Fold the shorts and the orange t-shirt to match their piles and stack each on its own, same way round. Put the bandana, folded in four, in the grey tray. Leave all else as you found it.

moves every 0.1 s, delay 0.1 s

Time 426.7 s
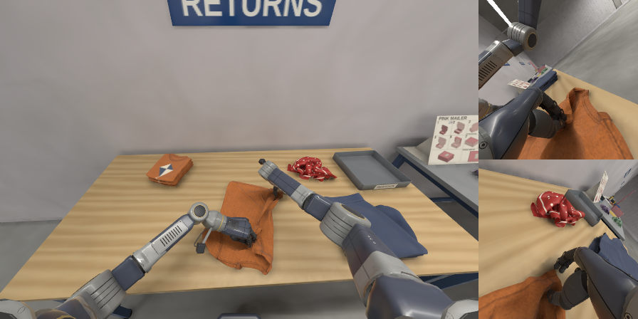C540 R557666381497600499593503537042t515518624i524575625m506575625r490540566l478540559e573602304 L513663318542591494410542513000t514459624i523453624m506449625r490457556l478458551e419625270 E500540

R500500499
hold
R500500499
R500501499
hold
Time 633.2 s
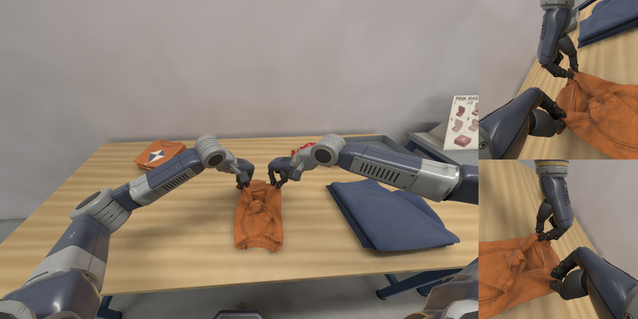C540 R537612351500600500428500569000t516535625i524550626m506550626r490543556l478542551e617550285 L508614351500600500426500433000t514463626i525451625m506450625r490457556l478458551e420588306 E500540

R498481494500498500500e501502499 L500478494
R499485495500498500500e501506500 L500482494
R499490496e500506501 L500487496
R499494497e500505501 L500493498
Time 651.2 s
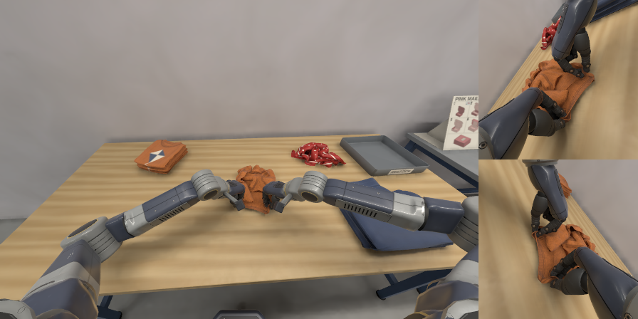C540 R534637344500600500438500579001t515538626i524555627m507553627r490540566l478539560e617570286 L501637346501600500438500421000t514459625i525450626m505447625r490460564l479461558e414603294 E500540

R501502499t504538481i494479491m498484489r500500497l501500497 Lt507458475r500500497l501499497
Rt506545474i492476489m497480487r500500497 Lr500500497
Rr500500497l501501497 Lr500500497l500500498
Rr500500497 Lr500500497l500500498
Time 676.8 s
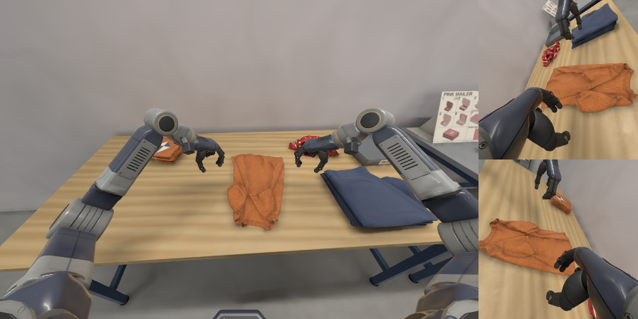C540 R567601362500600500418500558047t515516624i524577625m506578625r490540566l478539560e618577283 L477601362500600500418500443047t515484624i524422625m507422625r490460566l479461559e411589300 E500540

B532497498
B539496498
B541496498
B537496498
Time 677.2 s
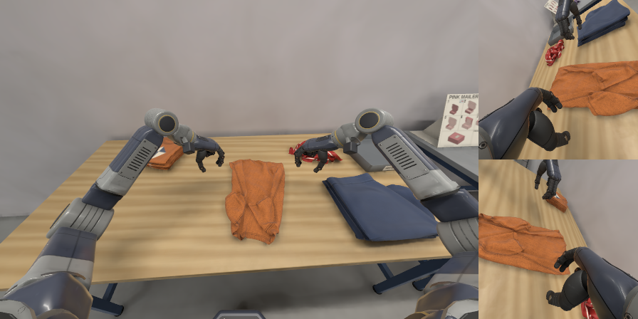C540 R567601362500600500418500558047t515516624i524577625m506578625r490540566l478539560e618577281 L477601362500600500418500443047t515484624i524422625m507422625r490460566l479461559e411589297 E500540

B527497498
B514499499
hold
hold
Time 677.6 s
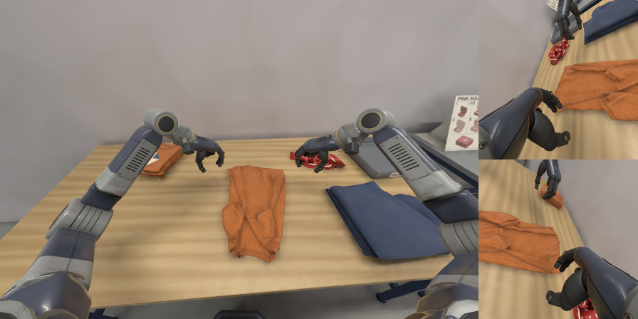C541 R567601361500600499418500558047t515516624i524577625m506578625r490540566l478539560e618577281 L477601361500600500418500443047t515484624i524422625m507422625r490460566l479461559e410589298 E500540

hold
hold
hold
hold
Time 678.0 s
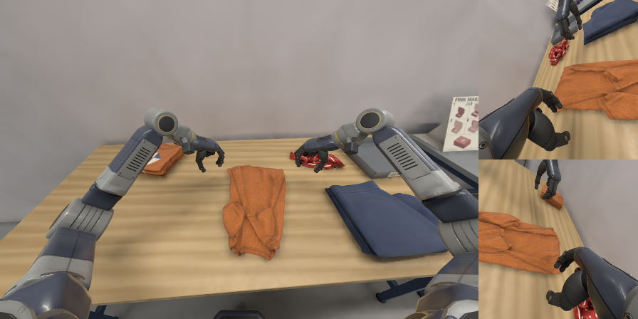C540 R567601362500600500418500558047t515516624i524577625m506578625r490540566l478539560e618577283 L477601362500600500418500443047t515484624i524422625m507422625r490460566l479461559e411589300 E500540

hold
hold
hold
hold
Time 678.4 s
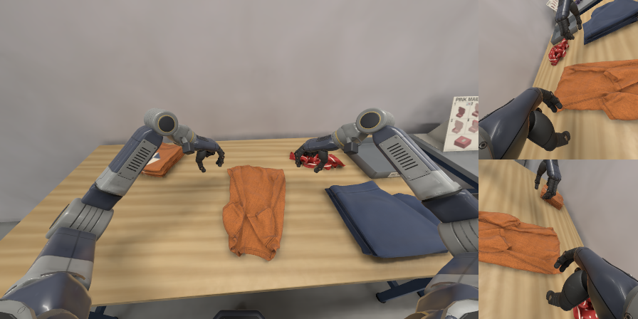C540 R567601362500600500418500558047t515516624i524577625m506578625r490540566l478539560e618577283 L477601362500600500418500443047t515484624i524422625m507422625r490460566l479461559e411589300 E500540

B501499495
B503495482
B505490465
B507486450
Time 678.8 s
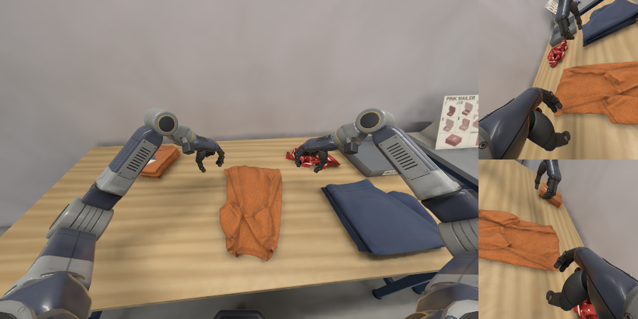C540 R568601362500600500418500558047t515516624i524577625m506578625r490540566l478539560e618577284 L478601362500600500418501443047t515484624i524422625m507422625r490460566l479461559e410589298 E500540

B509483440
B509481435
B509481436
B508484442
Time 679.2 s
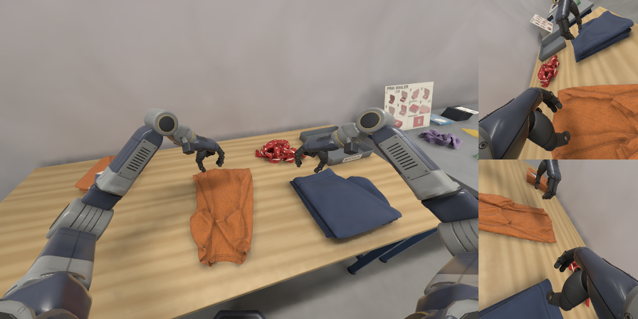C540 R567601361500600500418500558047t515516624i524577625m506578625r490540566l478539560e615577284 L477601362500600500418500443047t515484624i524422625m507422625r490460566l479461559e408589296 E500540

B506487454
B504491469
B502496486
hold
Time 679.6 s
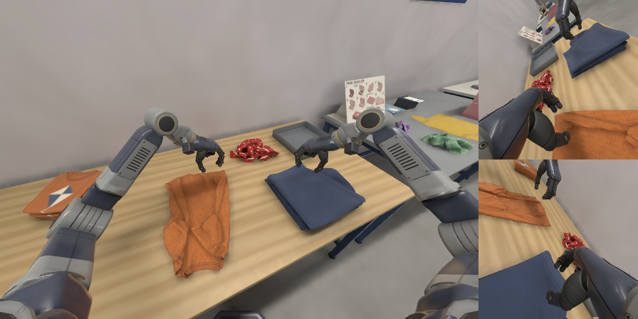C540 R567601361499600500418500558047t515516624i524577625m506578625r490540566l478539560e617577283 L477601362500600500418500443047t515484624i524422625m507422625r490460566l479461559e409589299 E500540

hold
hold
hold
hold
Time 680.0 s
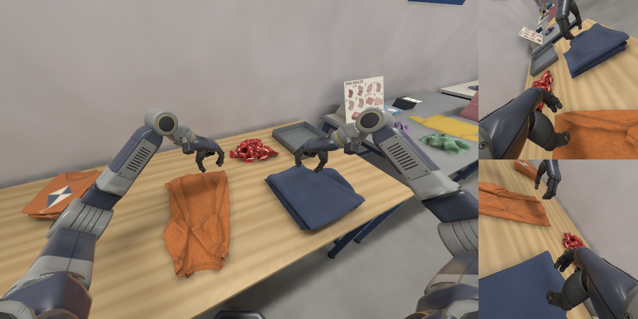C540 R567601362500600500418500558047t515516624i524577625m506578625r490540566l478539560e618577283 L477601362500600500418500443047t515484624i524422625m507422625r490460566l479461559e411589300 E500540

hold
hold
hold
R492499493500499500500t500509500i500493500m500493500 L500501502t500494500i500505500m500505500
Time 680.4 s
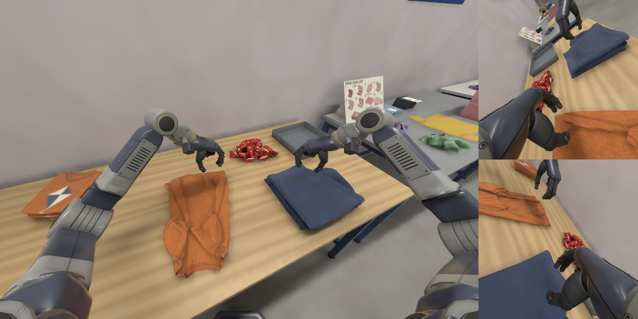C540 R567601362500600500418500558047t515516624i524577625m506578625r490540566l478539560e618577283 L477601362500600500418500443047t515484624i524422625m507422625r490460566l479461559e411589300 E500540

R484500486500498500500t500513500i500489500m500488500 L501503506500501500500
R476501479500498500500t500512500i500489500m500488500 L502505509t500494500i500504500m500505500
R469501474500497500500t500511500i500489500m500488500 L503506512500502501500i500501500m500502500
R466502471500496500500t500503499i500498500m500498499e501504497 L503507513500502501500t501485497i499507499m500507498r500500498l500500499
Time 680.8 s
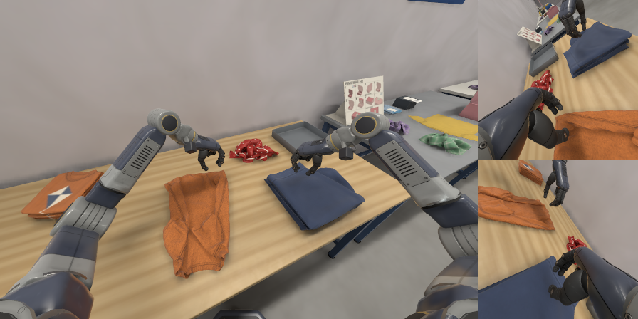C540 R559601355500600500417500555022t515528624i524566625m506565625r490540566l478539560e618579281 L478603365500600500417500444036t515478624i523427625m507428625r490460566l479461559e412589301 E500540

R466504471500496500500t501516495i499492498m499492497r500500498l501501498e500503499 L503508513500502501500t500496499i500502500m500502499r500501500l501500500
R466505472500496500500t500501500i500498500m500499500r500500501l501500500e498504501 L503508512500502500500t501487497i500507499m499507498r500500498l500500499
R466505472500496500500t501511496i499493498m500493498r500500499l500500499e496504504 L504508512500502500500t499508502i501498501m500497502r500500501l500500501
R466505473500497500500t499494502i501501501m501501501r500500501l500500501e496504505 L503509512m500497502
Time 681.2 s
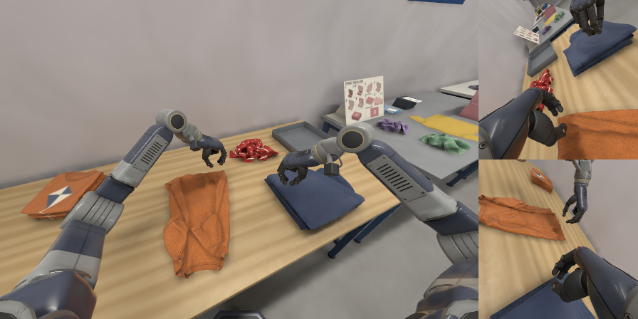C540 R545603343500600500413500550007t516537623i523559625m506559624r490540565l479539559e618580280 L480606371499600499415499447019t516467622i523433625m506433624r490460564l479461558e416588304 E500540

R466506473500497501500t500504499i500498499m500498499e494504507 L503510511500502501500
R466507473500496501500t502516494i499492497m499493497r500500498l500501498e492504509 L503509511500502501500m500499500
R466508473500496500500t500500501i500500501m500500501r500500501l501500500e492502511 L503509511t500501500
R466507474500496500500t501506498i499497499m500497499r500500499l500500499 L502510511500501501500
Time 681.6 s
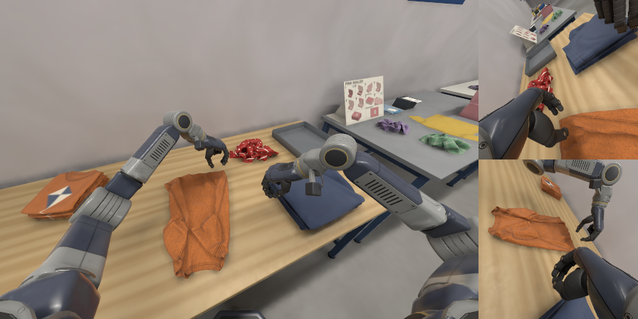C540 R530606331500600500411500546000t516546620i523555623m506554622r490540564l479539558e616582283 L481611377498600499414497449033t515477625i524429626m506429626r490460566l478461560e420587306 E500540

R466507475500497500500t499489504i501504502m501505503r500500502l500500502 L503510511500502501500
R467509475500497500500l500500501 L503510510
R467511475500497500500 L503511510500501500500
R467512475i500501500 L502512509500501501500
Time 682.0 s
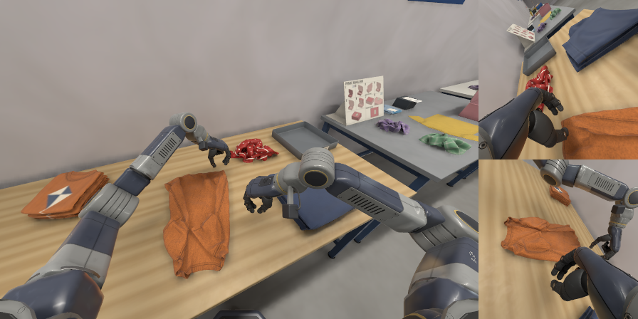C540 R515610321500600500409500541008t515536624i524559625m507559625r490540566l479539559e611583289 L482616382497600498413496451033t515477625i524429626m506429625r490460566l478461560e424587308 E500540

R467514475500498500500e479503519 L503511509500501501500
R467515476500497500500e478504519 L503512509500501501500
R467516476500497501500e474506518 L503513509500501501500
R467517477500498501500 L502513509500501501500
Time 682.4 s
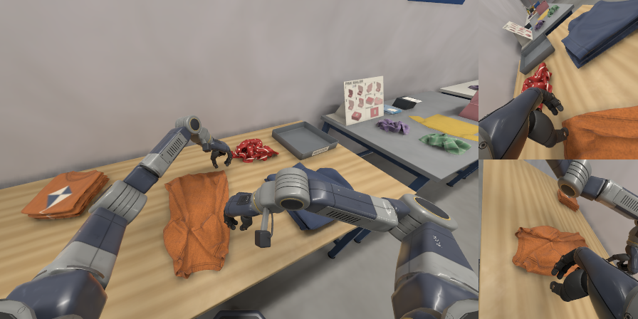C540 R501617310501600500407501538010t515534624i524559625m507559626r490540566l479539560e602584298 L484621386495600497412495452033t515477625i524429626m506429625r490460566l478461560e429586310 E500540

R468517478501498501500 L502513508
R474515481501498500500 L502510506500501501500
R482511486500498500500 L501507504
R491505493 L502503501
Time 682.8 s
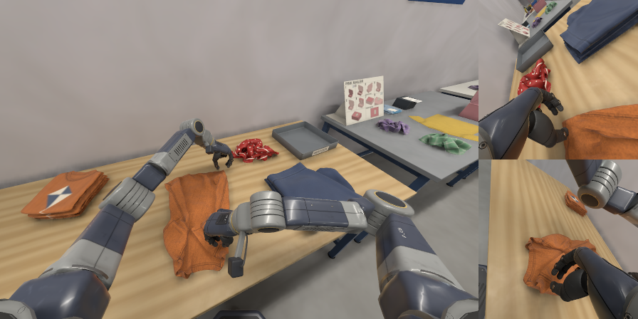C540 R489624302501600500406500535010t515534625i524559625m507559626r490540566l479539560e590588305 L485627390494600497412493453033t515477625i524429626m506429625r490460566l478461560e434585312 E500540

R497501497
hold
hold
L499499499
hold
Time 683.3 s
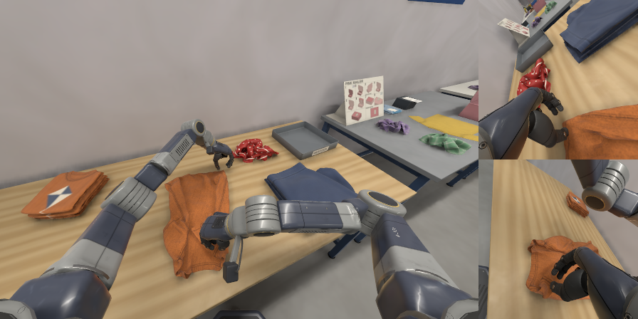C540 R487625301500600500406500534010t515534625i524559625m507559626r490540566l479539560e587589306 L485627390494600497412493453033t515477625i524429626m506429625r490460566l478461560e435585312 E500540

hold
R501499500
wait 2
R500500499
hold
R500505499 L501504499
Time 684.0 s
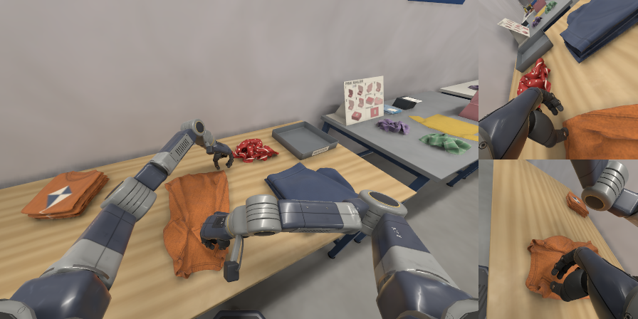C540 R487625301500600500406500534010t515534625i524559625m507559626r490540566l479539560e588589305 L485627391494600497412493453033t515477625i524429626m506429625r490460566l478461560e435585312 E500540

R500514499 L501512499
R501520499 L502517499
R500522499e504509493 L502518499
R500517498 L502514498
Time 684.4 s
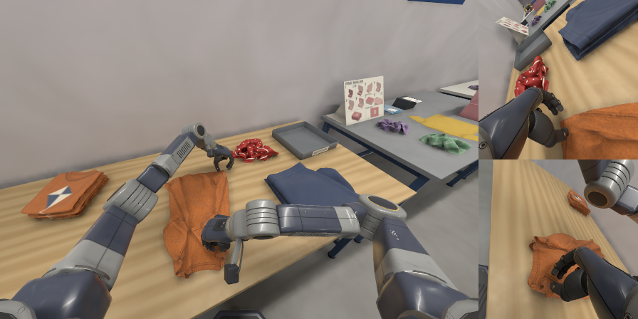C540 R487630301500600500406500534010t515534625i524559625m507559626r490540566l479539560e589592304 L485632391494600497412493453033t515477625i524429626m506429625r490460566l478461560e436587312 E500540

L501507498
R500501499
hold
hold
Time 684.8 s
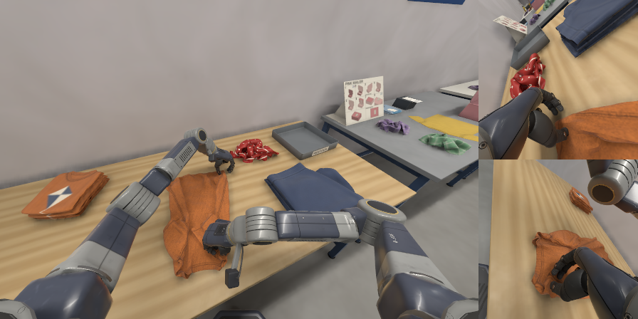C540 R487635301500600500406500534010t515534625i524559625m507559626r490540566l479539560e589594302 L486636391494600497412493453033t515477625i524429626m506429625r490460566l478461560e436589311 E500540

hold
hold
L501498499
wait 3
R500500499 L500500498
R500501499 L500501498
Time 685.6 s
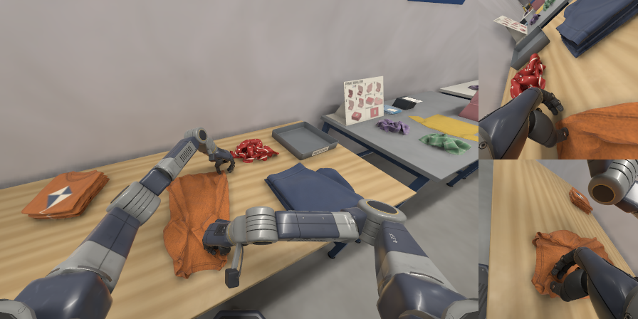C540 R487635301500600500406500534010t515534625i524559625m507559626r490540566l479539560e589594302 L486636391494600497412493453033t515477625i524429626m506429625r490460566l478461560e436588311 E500540

hold
R500501499 L500501499
R500501499 L500502499
R500501499 L500502498
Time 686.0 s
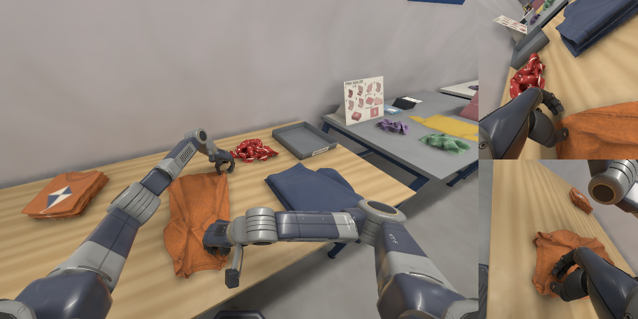C540 R487635301500600500406500534010t515534625i524559625m507559626r490540566l479539560e589594302 L486637391494600497412493453033t515477625i524429626m506429625r490460566l478461560e436589311 E500540

R500501499 L500502498
R500501499 L499502499
R500501499 L499502499
R500501499 L500502499
